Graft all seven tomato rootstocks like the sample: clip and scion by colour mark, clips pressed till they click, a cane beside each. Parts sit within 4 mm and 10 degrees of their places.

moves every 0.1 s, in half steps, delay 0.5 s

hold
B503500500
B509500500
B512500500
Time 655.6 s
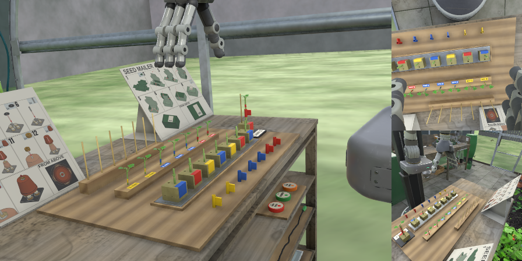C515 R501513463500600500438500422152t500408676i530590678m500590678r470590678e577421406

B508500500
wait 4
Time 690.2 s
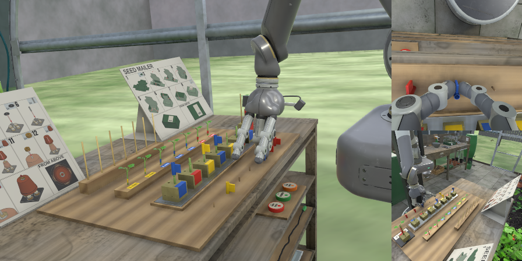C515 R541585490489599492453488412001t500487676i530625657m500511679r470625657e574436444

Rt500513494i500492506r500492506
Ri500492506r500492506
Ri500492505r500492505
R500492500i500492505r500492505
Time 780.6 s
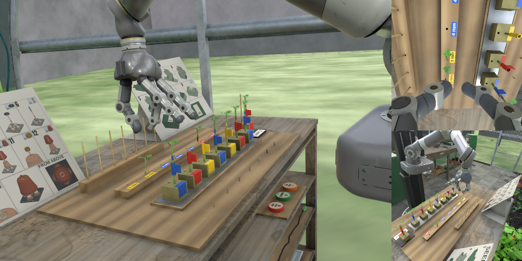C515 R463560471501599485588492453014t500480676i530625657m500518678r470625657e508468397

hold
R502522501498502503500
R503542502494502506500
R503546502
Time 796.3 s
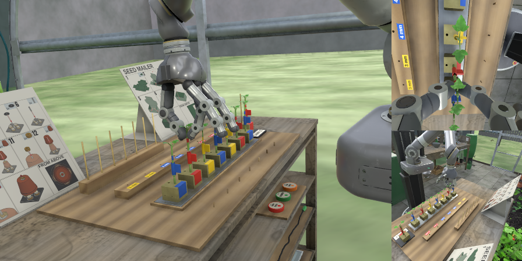C515 R492556455503599488587491452001t500487676i530606671m500511679r470605671e520452377

hold
hold
hold
R500506500
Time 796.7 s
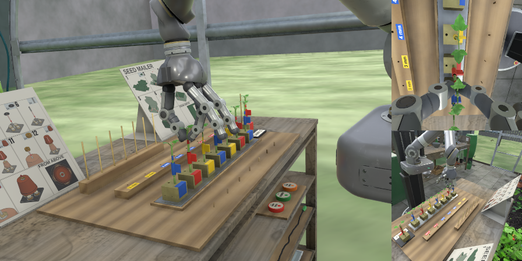C515 R492557455503599489587492452001t500487676i530606671m500511679r470605671e520452376

R500512500
R500514500
R500510500
R502506501
hold
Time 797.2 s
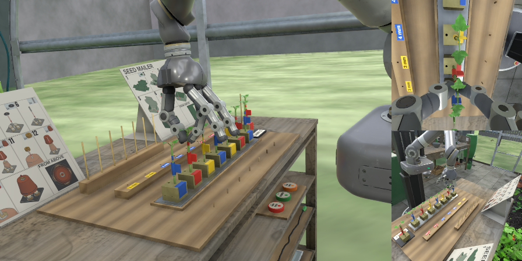C515 R492559455503599489587492452001t500487676i530606671m500511679r470605671e519453376

hold
R500500500
Rt500504499m500494498
Rt500501499m500498499
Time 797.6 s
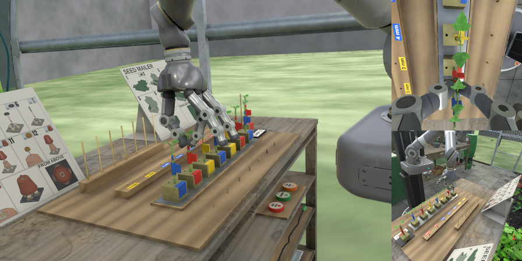C515 R492561455503599489587492452001t500487676i530606671m500511679r470605671e519454377

Rt500499500m500501500
Rt500498500m500502500
Rt500496500m500503500
Rt500495500m500504500
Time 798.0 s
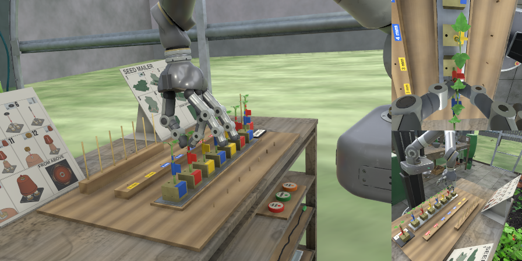C515 R492561455503599489587492452002t500486676i530606671m500511679r470605671e519454377

Rt500495500i500509494m500505500r500510494
Rt500497500i500514491r500515491
Ri500514490m500502499r500515490
Ri500510492r500510492
hold
Ri500503497r500505496
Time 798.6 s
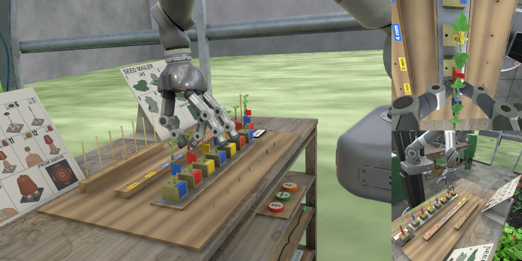C515 R492561455503599489587492452011t500481676i530607670m500516679r470607670e519454377

Ri500505496
hold
R500498500
R500484500i500505496
R500468500
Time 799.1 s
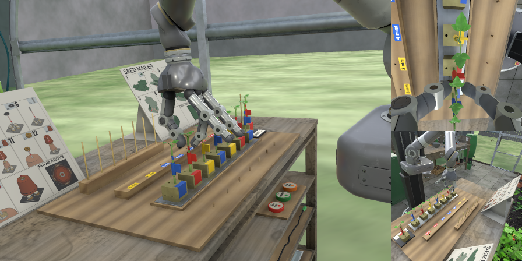C515 R492561455503599489587492452014t500480676i530619662m500517678r470621660e519454377

R500450500i500502498
R493442500500496500500
R459454504500480500500
R423474511501460498500
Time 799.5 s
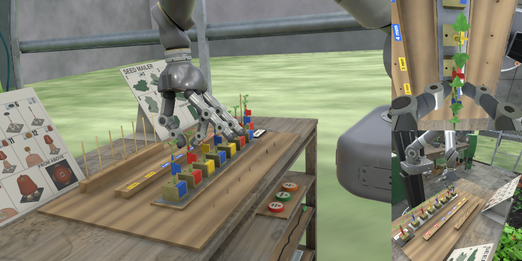C515 R492560455503599489587492452014t500480676i530622659m500517678r470625657e519453376

R402492514501442498500
R400500513503432499500
R403504513503428502500
R406504512503426502500
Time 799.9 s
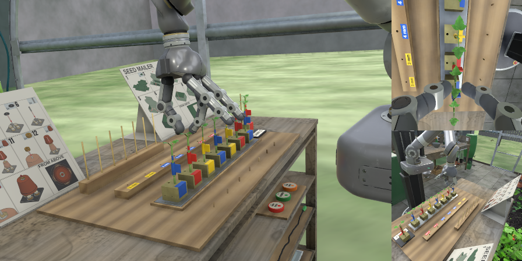C515 R490549455503599489589493454014t500480676i530625657m500518678r470625657e523449377

R409506511502426504500
R409506511502426504500
R407506513502426504500
R403508513502428504500
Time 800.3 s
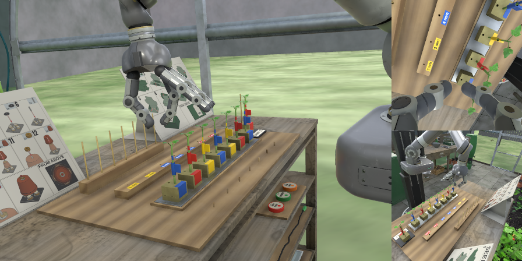C515 R467547459509599494600491505014t500480676i530625657m500518678r470625657e517454386

R406510512501436506500
R413512512501446506500
R434516509501462503500
R458518506501478503500
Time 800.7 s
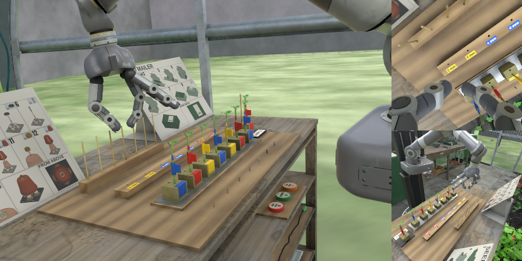C515 R449548461510600500585492552014t500480676i530625657m500518678r470625657e511462396

R479510503
R494502501
R502500501499500502500
hold
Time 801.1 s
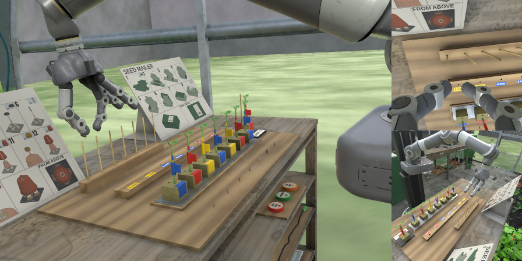C515 R429550464507600505553492584014t500480676i530625657m500518678r470625657e505476407

R500500500
R500502500
R504512498
R507524497
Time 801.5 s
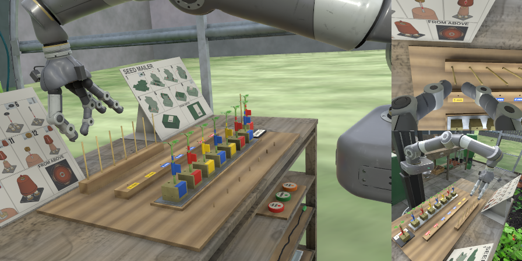C515 R425552465506600505548492587014t500480676i530625657m500518678r470625657e505478409

R504528498
R503526499
R500520500
R500512500
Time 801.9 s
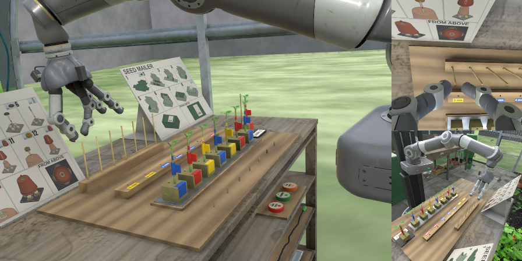C515 R425553465506600505548493588014t500480676i530625657m500518678r470625657e505478409

R500506500
hold
hold
hold
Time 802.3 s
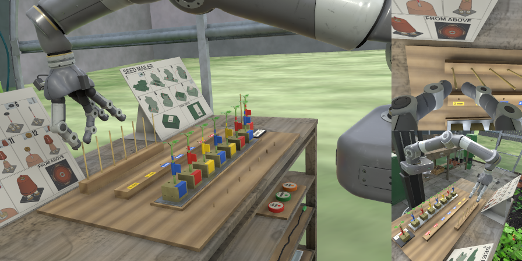C515 R426559464506600505548493588014t500480676i530625657m500518678r470625657e504479407

Rt500506499m500495500
hold
Rt500506500
Rt500505500m500495500
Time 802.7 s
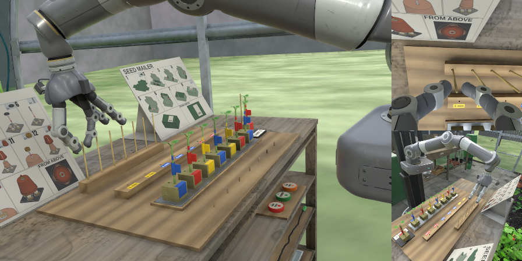C515 R426560464506600505548493588014t500480676i530625657m500517678r470625657e504479407

Rt500504500m500495500
Rt500505500m500495500
Rt500502499i500499501m500497498r500499501
Rt500503498i500494505m500494497r500495505
Ri500493506r500493506
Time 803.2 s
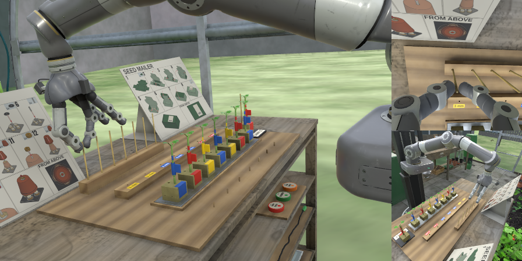C515 R426560464506600505548493588002t500487676i530625657m500512678r470625657e504479407

Rt500505498i500493506m500493497r500492506
Ri500492506r500495504
Ri500493505m500493498r500498501
R500498500
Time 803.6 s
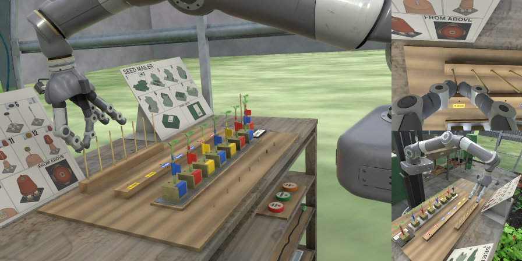C515 R426560464506600505548493588000t500488676i530623658m500511678r470624658e504479407

R500494500i500494504
R500490500
R500486500
R502482501i500497502r500505496
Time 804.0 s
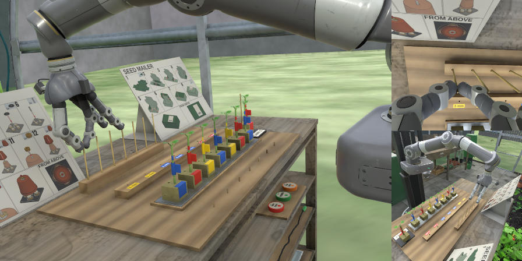C515 R426560464506600505548493588000t500488676i530613666m500511678r470611668e504479407

R502480501
R500484500498500499500
R500492500
hold
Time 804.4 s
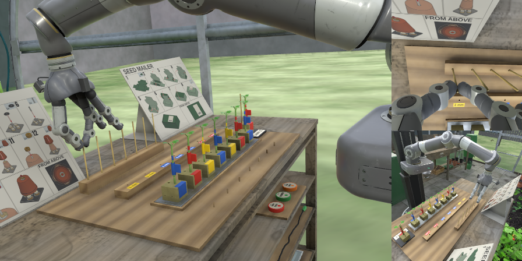C515 R426557464506600505548493588000t500488676i530608670m500511678r470608670e504478407

hold
hold
R500492500
R500484500
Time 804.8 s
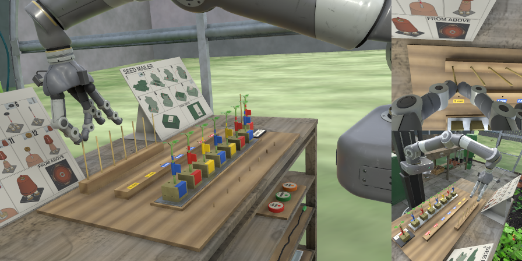C515 R426555464506600504548493588000t500488676i530606671m500511678r470608670e505478408

R500476500
R506472499e504490491
R528474490
R553478475502500501500
R571480468
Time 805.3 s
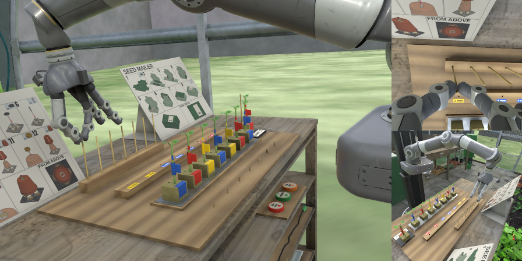C515 R426554464506600504548493588000t500488676i530606671m500511678r470608670e505477409

R584486464503500499500
R589494463504500498500
R594498459
R597498459504498498500
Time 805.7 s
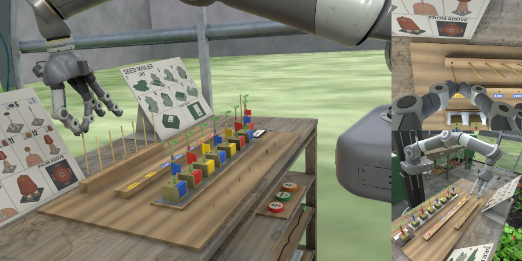C515 R430548463506600504548493588000t500488676i530606671m500511678r470608670e508468402

R596498460
R593500461504500498500
R587502462e563454463
R574508468
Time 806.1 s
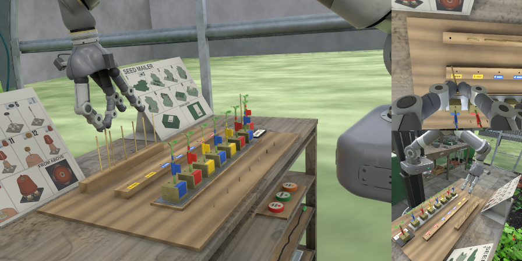C515 R448546455505600506548492588000t500488676i530606671m500511678r470608670e520450387

R549514480501500498500
R525516490
R509510497
hold
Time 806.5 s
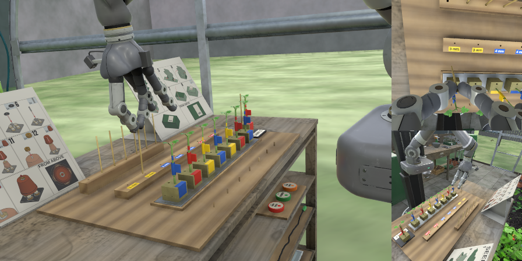C515 R469546446505599509547490588000t500488676i530606671m500511678r470608670e536437378

hold
R502500501
R502502501
R502504501
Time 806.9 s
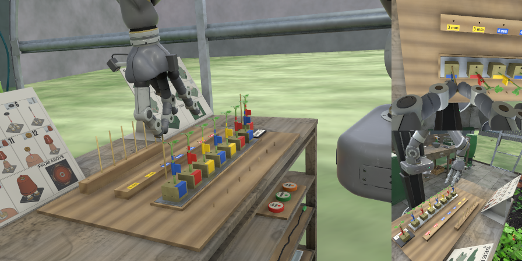C515 R479549442505599510547489588000t500488676i530606671m500511678r470608670e540434376

R500506500
R500506500
R500506500t500504499m500492497
hold
hold
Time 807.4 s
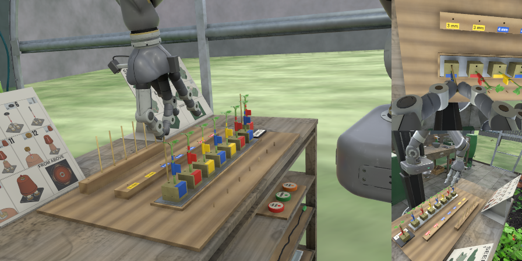C515 R479549442505599510547489588000t500488676i530606671m500511678r470608670e540434376

hold
hold
hold
hold
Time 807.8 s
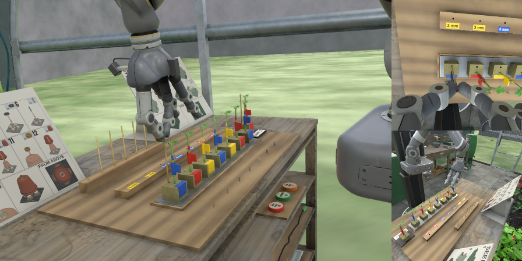C515 R479551442505599510547489588000t500488676i530606671m500511678r470608670e539435376

R498506499501500498500
R497512498
R495518497504500498500
R495518497
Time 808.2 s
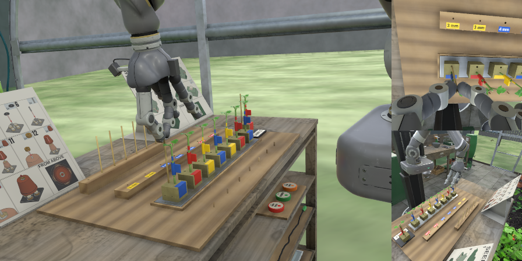C515 R479551442505599510547489588000t500488676i530606671m500510678r470608670e539435376

R497514498
R500508500
R502506501500502500500
hold
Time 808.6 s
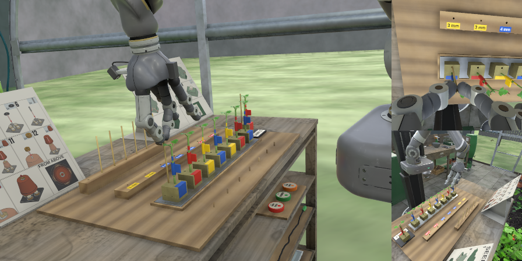C515 R478554441507599511547487587000t500488676i530606671m500510678r470608670e537436375

hold
hold
hold
Rt500502499m500496498r500503498
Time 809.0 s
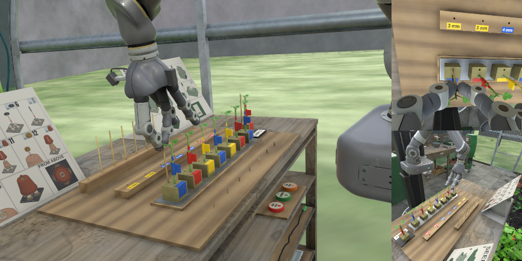C515 R478555441507599512547486587000t500488676i530606671m500510678r470608670e536438375

Rt500499500m500499500r500501500
Rt500498500m500502500
Rt500497500m500503500
Rt500496500m500504500r500499501
Rt500494500i500505497m500506500r500504497
Ri500511492m500504500r500510492
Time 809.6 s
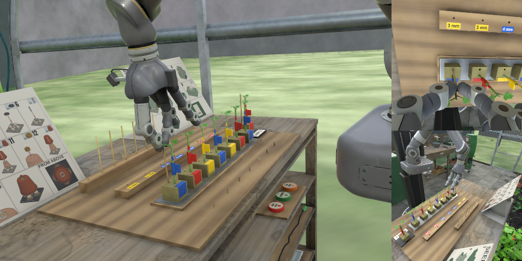C515 R478555441507599512548487587001t500487676i530606671m500511678r470608670e536438375

Ri500513490r500511492
Ri500512491r500512491
Ri500508493r500508493
Ri500505496
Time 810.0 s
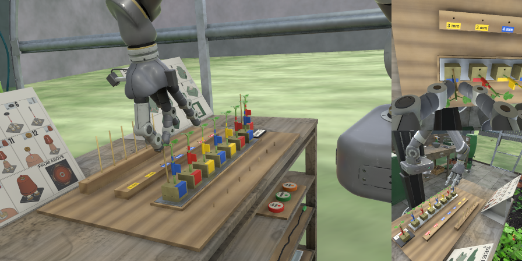C515 R478555441507599511548487587007t500484676i530607671m500514679r470608670e536438375

Rr500504496
Ri500504496
Ri500503497r500505496
R500494500r500505496
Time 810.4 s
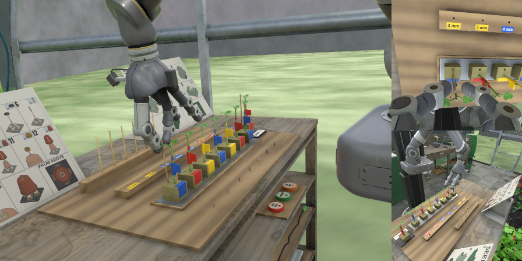C515 R478555441507599511548487587014t500480676i530623659m500517678r470621660e536438375

R500484500i500504496
R500472500i500504496
R500460500
R482462512
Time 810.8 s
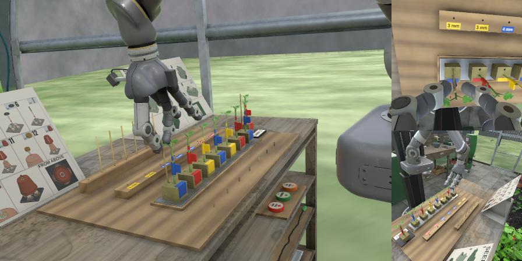C515 R478555441507599511548487587014t500480676i530622659m500517678r470621660e536438375

R452474536
R429490554498500499500t500501500
R417500560496498499500
R419506561494500501500
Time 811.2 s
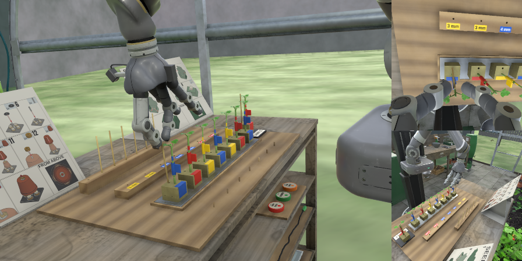C515 R478551441507599512548487587014t500480676i530622659m500517678r470624658e539436375

R420508560496500502500
R420510560498500503500
R420510560498500503500
R421512558495500504500
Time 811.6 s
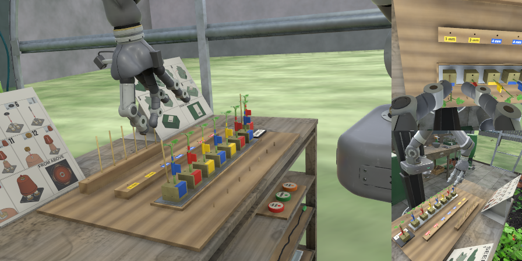C515 R464546451508599510547487587014t500480676i530622660m500517678r470624658e528443382

R426514554
R439516546
R456516533
R475514520
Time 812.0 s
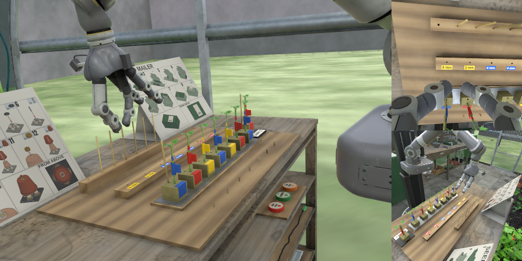C515 R447548464508599508547490587013t500481676i530622660m500517678r470624658e514458396

R488506507
R497500501499500502500
hold
hold
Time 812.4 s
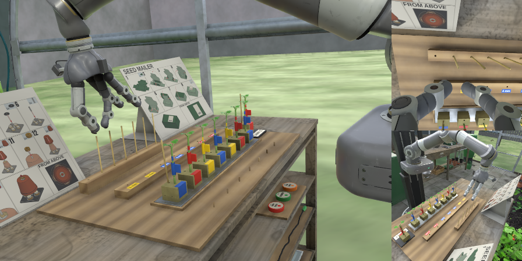C515 R434551473507600506548492588013t500481676i530622660m500517678r470624658e507474411

R500514500
R502526501497498501500
R502530501
R502526501500500500500
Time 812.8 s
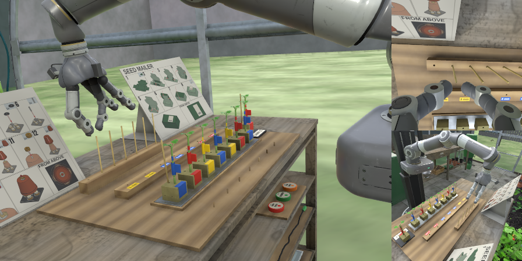C515 R432552475506600505548492588013t500481676i530622660m500517678r470624658e507476413

R500518500
R500510500
R502504501
R502502501
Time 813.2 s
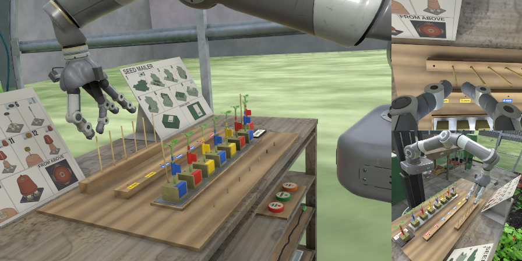C515 R432557475506600504547494588013t500481676i530622660m500517678r470624658e506477413

hold
hold
Rt500505500i500503497m500495500r500501499
Rt500506500m500494500
